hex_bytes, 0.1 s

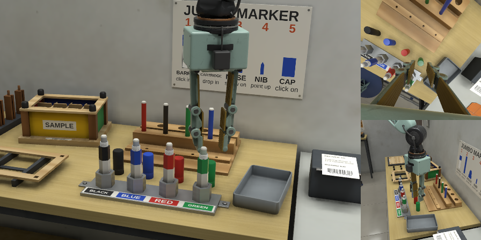R 77 396 1007, 1 100 1, 98 -1 18, 40. Camera 508, 1 33 94, 100 -2 0

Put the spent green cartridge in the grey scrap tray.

7C37EA73680880396FC53
